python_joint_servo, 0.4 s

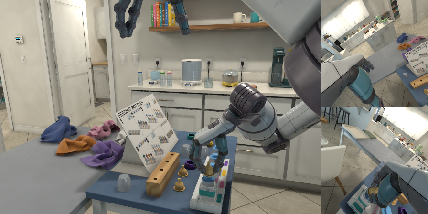R joints 61 20 -48 126 19 -104 46, 598 42 139, 0 0 -100, 98 22 0, 21, tips 22 35 153, 30 76 154, 5 76 154. L joints 121 46 -56 104 72 -104 49, 715 213 568, 0 0 -100, -100 0 0, 119, tips 22 14 152, 30 -130 154, 6 -130 154. Torso joints 465. Base. Camera 529 785 535, 29 -93 -25, -96 -29 -2
right.servo_j([1.073, 0.346, -0.844, 2.193, 0.327, -1.816, 0.805])
right.gripper.move(0.021)
right.move_thumb(0.022, 0.035, 0.153)
right.move_index(0.030, 0.076, 0.154)
right.move_middle(0.005, 0.076, 0.154)
left.servo_j([2.106, 0.807, -0.980, 1.813, 1.250, -1.823, 0.856])
left.gripper.move(0.119)
left.move_thumb(0.022, 0.014, 0.152)
left.move_index(0.030, -0.130, 0.154)
left.move_middle(0.006, -0.130, 0.154)
torso.move(0.465)
base.move(0.000, 0.000, 0.000)

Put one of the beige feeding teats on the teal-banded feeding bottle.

right.servo_j([1.062, 0.350, -0.843, 2.195, 0.317, -1.806, 0.812])
right.gripper.move(0.006)
right.move_thumb(0.023, 0.043, 0.151)
right.move_index(0.030, 0.069, 0.153)
right.move_middle(0.006, 0.074, 0.153)
